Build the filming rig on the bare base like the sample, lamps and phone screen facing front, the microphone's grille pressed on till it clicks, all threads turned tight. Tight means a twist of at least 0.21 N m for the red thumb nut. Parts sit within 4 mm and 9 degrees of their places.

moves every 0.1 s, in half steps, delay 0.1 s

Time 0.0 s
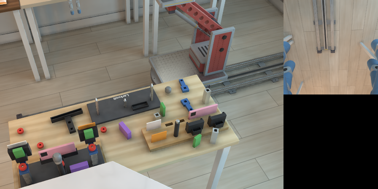C548 R410750644500600500531500405126t518426647i518574647m482574647r482426647e473624676

hold
B503500505
B509500517
B519500534
B529500550
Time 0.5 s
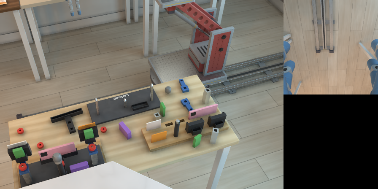C548 R410750639500600500533499406126t518426647i518574647m482574647r482426647e472624674

B537499563
B541497571
B542494574
B540493572
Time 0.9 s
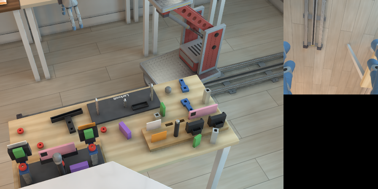C548 R415750602500600500552500415126t518426647i518574647m482574647r482426647e469624647

B536492566
B529492555
B521493540
B512496522
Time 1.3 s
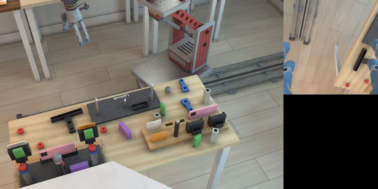C548 R423750575500600500565500424126t518426647i518574647m482574647r482426647e469624629

B506497512
B508496515
B516493531
B526489548
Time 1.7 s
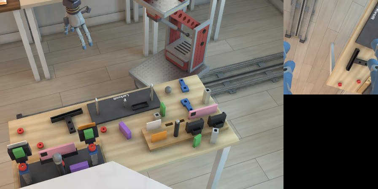C548 R425750570500600500568500426126t518426647i518574647m482574647r482426647e469624626

B533485562
B537481570
B537478574
B535477572
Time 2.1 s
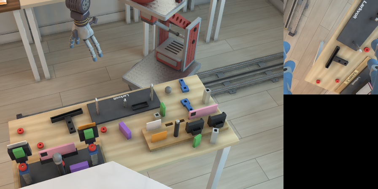C548 R440750544500600500581500441126t518426647i518574647m482574647r482426647e472624606

B531478566
B525480555
B517485540
B509492523
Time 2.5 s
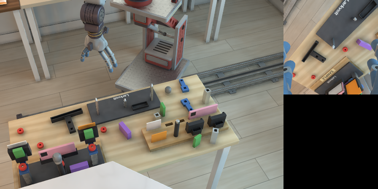C548 R454750528500600500589500454126t518426647i518574647m482574647r482426647e476624596

B504496511
B505494515
B512487530
B519480549
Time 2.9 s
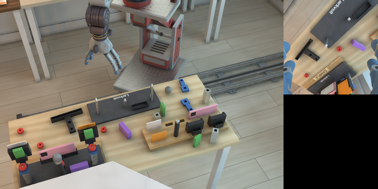C548 R461750523500600500592500460126t518426647i518574647m482574647r482426647e478624591

B524473562
B526469571
B526466574
B524465573
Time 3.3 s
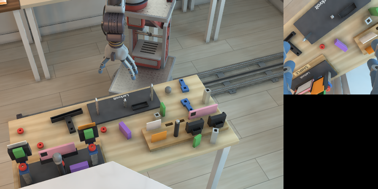C548 R480750511500600500597500478126t518426647i518574647m482574647r482426647e485624581

B520467566
B515472556
B510480541
B505488525
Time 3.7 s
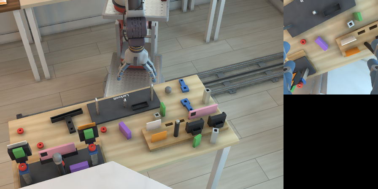C548 R498750506500600500600500494126t518426647i518574647m482574647r482426647e491624576

B502494512
B503493514
B506485529
B509474548
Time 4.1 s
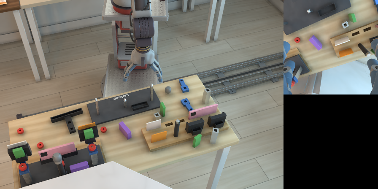C548 R504750506500600500600500499126t518426647i518574647m482574647r482426647e493624576

B512465562
B513460570
B511458573
B508459572
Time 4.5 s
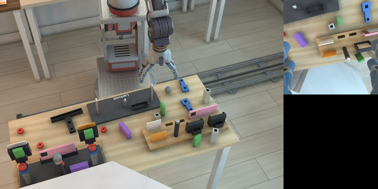C548 R523750508500600500598500517126t518426647i518574647m482574647r482426647e500624575

B505463565
B503469554
B501478539
B500489521
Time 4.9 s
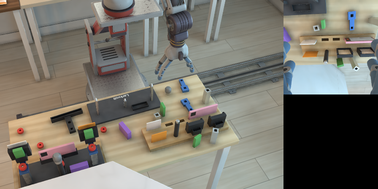C548 R538750515500600500595500533126t518426647i518574647m482574647r482426647e504624577

hold
hold
hold
hold
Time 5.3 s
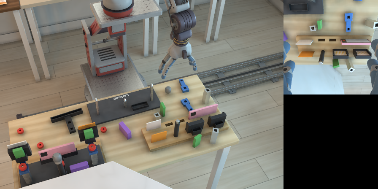C548 R539750515500600500594500534126t518426647i518574647m482574647r482426647e505624577

hold
R516512505500496500500t500502500i500498500m500498500r500502500
R537528512500488500500t500505500i500495500m500495500r500505500
R568554524500476500500t500508500i500492500m500492500r500508500
R592572532500462500500t500510500i500490500m500490500r500510500
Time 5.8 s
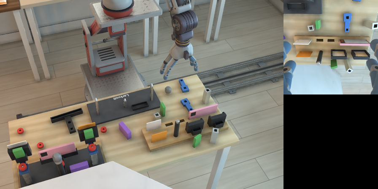C548 R544754517500600500592500539124t518430647i518570647m482570647r482430647e510627576

R612586539500448500500t500510500i500490500m500490500r500510500
R621590541500438500500t500508500i500490500m500490500r500510500
R622592543500436500500t500506500i500489500m500489500r500511500
R616588541498442499500t500505500i500489500m500489500r500511500
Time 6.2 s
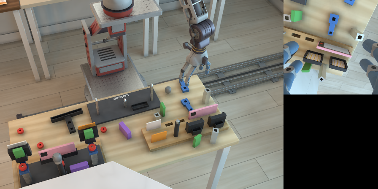C548 R566771524499600501572500569099t518442647i518557647m482557647r482443647e527641574

R601576534498454499500t500506500i500489500m500489500r500511500
R583562528500466497500t500507500i500489500m500489500r500511500
R559544519501478498500t500508500i500489500m500489500r500511500
R536528513500488500500t500508500i500489500m500489500r500511500
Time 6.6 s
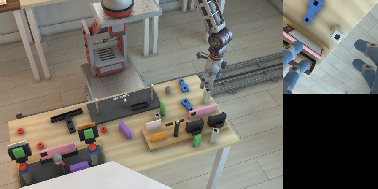C548 R585786531500600500548500588077t518450647i518543647m482543647r482457647e540654575

R516512505t500508500i500489500m500489500r500511500
R506504502t500508500i500489500m500489500r500512500
Rt500509500i500488500m500488500r500512500
Rt500510500i500488500m500488500r500512500
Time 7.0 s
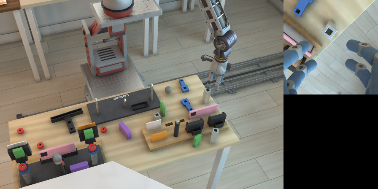C548 R588788532499600500545500589054t518460647i518530647m482530647r482470647e541656576

Rt500510500i500488500m500488500r500512500
Rt500511499i500494499m500494499r500506499
Rt500511499i500495499m500495499r500505499
Rt500511500
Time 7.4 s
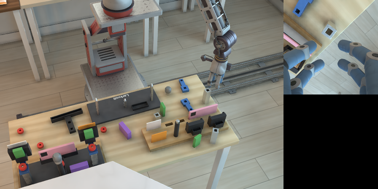C548 R588788532500600500545500589029t518474647i518518647m482518647r482482647e541656576

Rt500507498i500487496m500487496r500513496
Rt500499500i500500501m500500501r500500501
R499498502t500501500i500502501m500502501r500498501e498496499
Rt500507498i500493497m500493497r500507497e501494498
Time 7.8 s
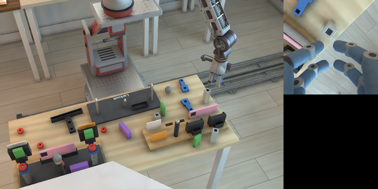C548 R588788532500600500545500589017t518480646i518513646m482513646r482487646e541655576

R500500500t500522491i500471484m500471484r500529484e498496496
Rt500499501i500503501m500503501r500496501e498496496
Rt500493504r500489504e498496496
Re498496496
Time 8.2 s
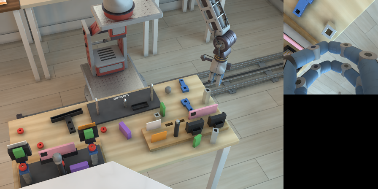C548 R588788532500600500545500589002t518488644i518506643m482508644r482492644e541655575

R499498502t500498501e498496496
Re498496496
Re495498496
Re495500496
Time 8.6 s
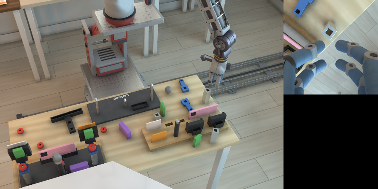C548 R588788532500600500545500589016t518484647i518516647m482516647r482484646e541654574

Re493502497
Re491502498
Re490504500
Re490506500
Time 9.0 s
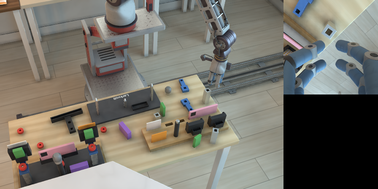C548 R588788532500600500545500589016t518484647i518516647m482516647r482484646e539655573

Re487506500
Re486510502
Re485510503
Re485512503
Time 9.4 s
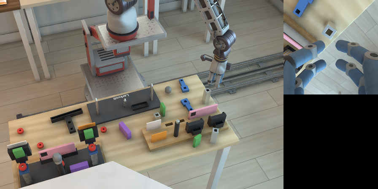C548 R588788532500600500545500589016t518484647i518516647m482516647r482484646e537657574

Re485514503
R498500499e483514505
R498500499500500500500e483516505
Re483516505
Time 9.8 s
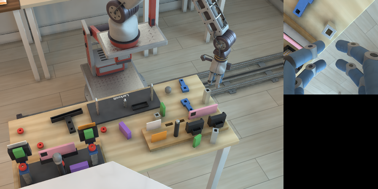C548 R588788532500600500545500589016t518484647i518516647m482516647r482484646e534660575

Re483518505
Re482520506
Re482522506
Re481522508
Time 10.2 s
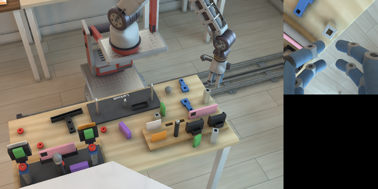C548 R588788532500600500545500589016t518484647i518516647m482516647r482484646e531663576

Re481524508
Re481526508
Re481526508
Re481526508
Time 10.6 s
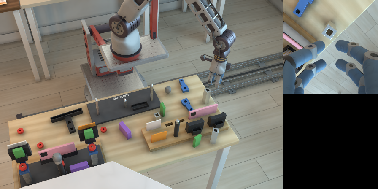C548 R588788532500600500545500589016t518484647i518516647m482516647r482484646e527669578

R498500499e481528508
Re484528508
Re485526506
Re488522506
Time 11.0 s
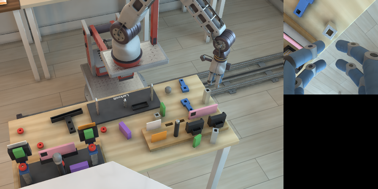C548 R588788532500600500545500589016t518484647i518516647m482516647r482484646e523675579

R500502500e491520505
Re492518504
Re493516502
hold
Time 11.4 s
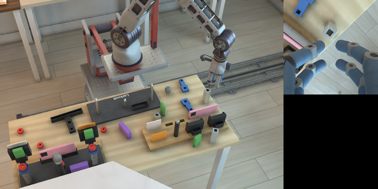C548 R588788532500600500545500589016t518484647i518516647m482516647r482484646e522677580

Re496510502
hold
R500504500
Re497504500
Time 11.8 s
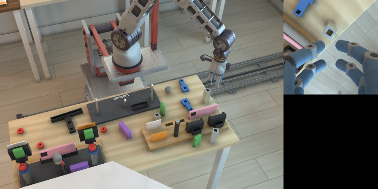C548 R588788532500600500545500589016t518484647i518516647m482516647r482484646e521679580

R500502500
hold
hold
hold
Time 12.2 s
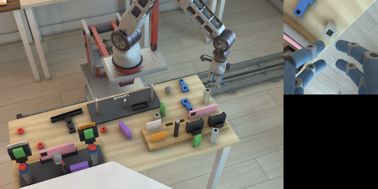C548 R588788532500600500545500589016t518484647i518516647m482516647r482484646e520680581

R489512504500496500500
R478526508500492500500
R471548510501486498500
R474564510501482498500
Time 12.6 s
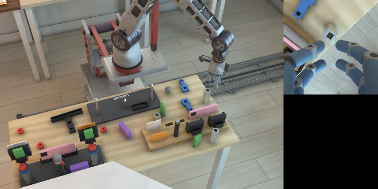C548 R586791533500600500542500591016t518484647i518516647m482516647r482484646e520680581

R484566508500486500500
R493556505
R499540502500498500500
R500526500
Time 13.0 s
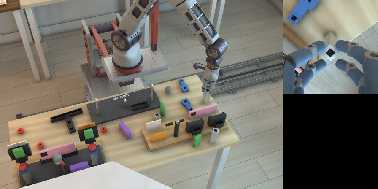C548 R583803535500600500535500594016t518484647i518516647m482516647r482484646e523682578

R501512498
hold
hold
hold
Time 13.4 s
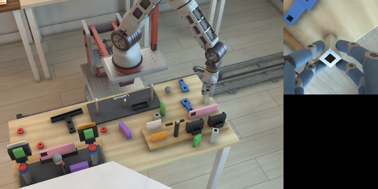C548 R583806534500600500534500594016t518484647i518516647m482516647r482484646e524682578

R497500500t500503500i500497500m500497500r500503500
Rt500505500i500495500m500495500r500504500
Rt500505500i500495500m500495500r500504500
Rt500505500i500495500m500495500r500504500
Rt500505500i500495500m500495500r500504500
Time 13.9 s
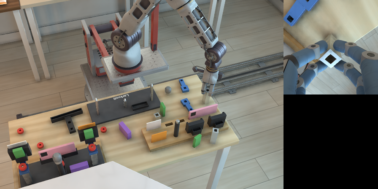C548 R582806534500600500534500594006t518489647i518511647m482511647r482488646e523682578

Rt500505500i500495500m500495500r500505500
Rt500499500i500499500m500499500r500505500
Rt500505497i500492496m500493496r500507497
R500500500t500510495i500485493m500485493r500513493
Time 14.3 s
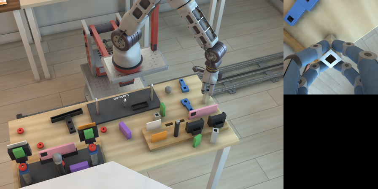C548 R582806534500600500534500594002t519491647i518509647m482509647r482491647e523682578

Ri500486493m500485493
Rm500487494
hold
hold
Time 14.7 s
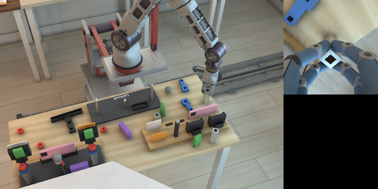C548 R582806534500600500534500594000t519493646i518507646m482507646r482491646e523682578

R497486500
R490470500
R464454500500502500500
R436444500
R409434502500504500500t499510495i500486493m500486493r500514493
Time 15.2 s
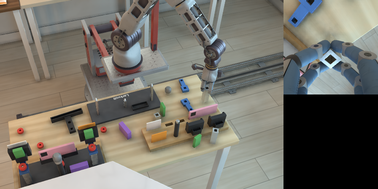C548 R578799534500600500535499594000t519493646i518507646m482507646r482491646e516678581

R395430500500504500500t499511495i500484492m500484492r500516492
R385430500500506500500t499512494i500482491m500482491r500517491
R382432500500506503500
R381434502500506503500
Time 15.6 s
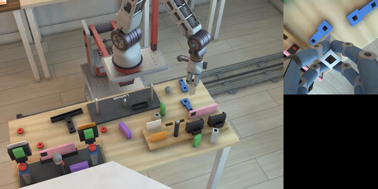C548 R560787535501600500537499593000t519493646i518507646m482507646r482492645e501672589

R382436500500506503500
R382438500500506500500
R382442500500506503500
R392454501500504503500
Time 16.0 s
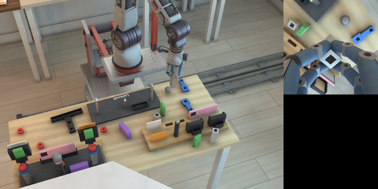C548 R533773535502600500542499591000t519493646i518507646m482507646r482492645e482669607

R409468499
R439490500
R463504501
R486508499
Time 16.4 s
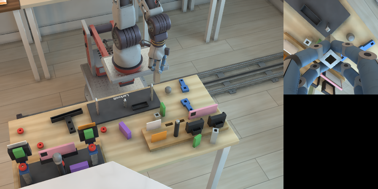C548 R518768535501600500543499590000t519493646i518507646m482507646r482492645e478669614

hold
hold
R500500500500502500500
hold
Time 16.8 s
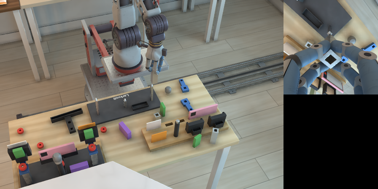C548 R516769535500600500543500590000t519493646i518507646m482507646r482492645e478669614

hold
R490506503500498500500
R482514503503498500500
R485524503503498500500
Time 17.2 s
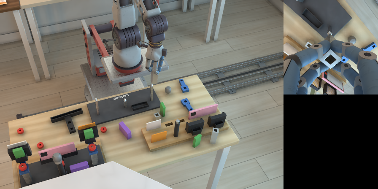C548 R515770536500600500543499590000t519493646i518507646m482507646r482492645e478669615

R493530499
R497526500
R498518499
R500508500
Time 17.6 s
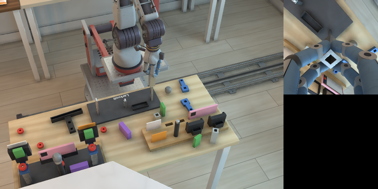C548 R513775536501600502542498591000t519493646i518507646m482507646r482492645e479669612

hold
hold
hold
R500500500500498500500
hold
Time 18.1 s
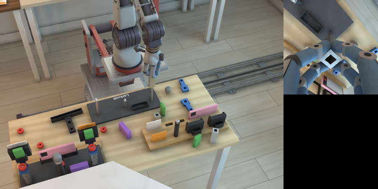C548 R513776536501600502542498591000t519493646i518507646m482507646r482492645e479669612

R502504501
R502506501
R500508500
R500508500
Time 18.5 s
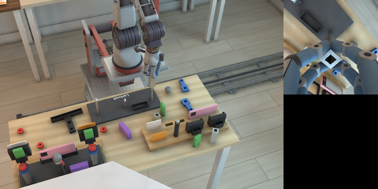C548 R513777536500600502542498591000t519493646i518507646m482507646r482492645e480669612

R500508500
hold
hold
hold
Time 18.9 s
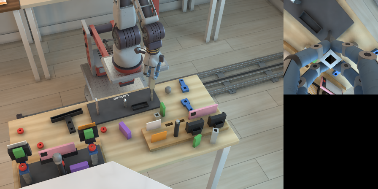C548 R513778536500600502542498591000t519493646i518507646m482507646r482492645e480669611

R501516498i501482490m501483491r501517491
R501536498i501482490m501483491r501517491
R501560498i501482491m501483491r501517492
R502572501500498497500i501482491m501483491r501517492
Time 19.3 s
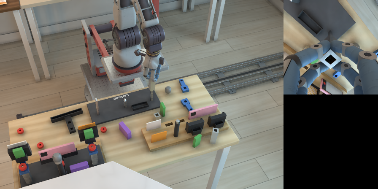C548 R513784536500600502542498591000t519493646i518507646m482507646r482492645e482669607

R502576501i501482491m501483491r501517492
R500570500i501482491m501483491r501517491
R501556498i501482491m501483491r501517491
R503542500i501482491m501483492r501517492
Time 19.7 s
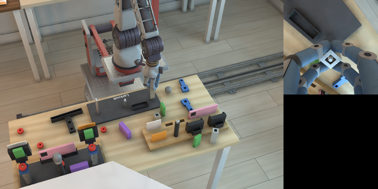C548 R513799536501600502541498591000t519493646i518507646m482507646r482492645e486669597

R503524500i501482491m501483492r501517492
R501514498i501482491m501483492r501517492
R501506498i501482491m501483492r501517492
Ri501482491m501483492r501517492
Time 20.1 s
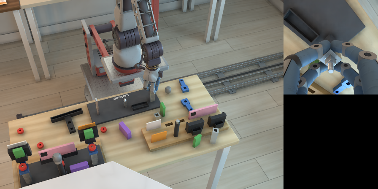C548 R513802536501600501541498591000t519493646i518507646m482507646r482492646e487670595

Ri501482490m501483491r501517491
Ri502482490m502483491r502517491
Ri502482491m502483492r502517492
R503500500t499506497i501491496m501491496r501509496
R503502500t500500501i500500501m500500501r500500501
Rt500499500i500501500m500501500r500499500
hold
Rt500500499i500500499m500501499r500500499
Rt500499499i500500499r500499499
Rt499495500i500505500m500506500r500495500
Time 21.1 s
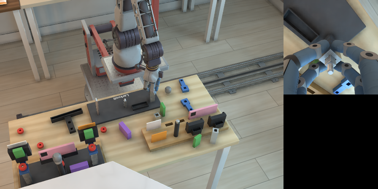C548 R513803536501600501541498591003t520490646i518510646m482508646r482490646e487670594

R500500500t499493500i500507500m500509500r500492500
Rt499492501i500508501m500507501r500493501
R500496500t500497501i500504501r500497501
R500478500i500501500r500500501
